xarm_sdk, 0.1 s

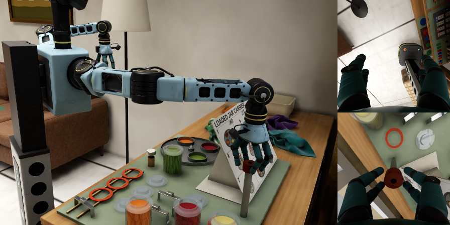R 369 -697 191, 0 0 -100, 3 100 0, 40, tips 19 -28 131, 19 28 131, -19 28 131, -19 -28 131. L 364 323 310, 0 0 -100, 0 -100 0, 112, tips 19 66 131, 19 -66 131, -19 -66 131, -19 66 131. Base. Camera -304 -1226 611, 55 78 -31, 82 -57 3
right.set_servo_cartesian([369.1, -696.7, 191.3, -179.8, 0.0, 178.5])
right.set_gripper_position(305)
right.move_thumb(18.6, -27.9, 130.7)
right.move_index(18.6, 28.4, 131.2)
right.move_middle(-18.6, 28.4, 131.2)
right.move_ring(-18.6, -28.4, 131.2)
left.set_servo_cartesian([363.5, 323.1, 309.8, -180.0, 0.2, 0.0])
left.set_gripper_position(850)
left.move_thumb(18.6, 66.1, 131.0)
left.move_index(18.6, -66.1, 131.0)
left.move_middle(-18.6, -66.1, 131.0)
left.move_ring(-18.6, 66.1, 131.0)
base.move(0.0, 0.0, 0.0)

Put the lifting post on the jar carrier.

right.set_servo_cartesian([368.9, -696.6, 191.3, -179.9, 0.1, 178.5])
right.set_gripper_position(252)
right.move_thumb(18.6, -22.9, 130.7)
right.move_index(18.6, 22.4, 131.2)
right.move_middle(-18.6, 22.4, 131.2)
right.move_ring(-18.6, -22.4, 131.2)
left.set_servo_cartesian([363.3, 323.2, 309.8, -180.1, 0.1, 0.0])
base.move(0.1, 0.0, 0.0)
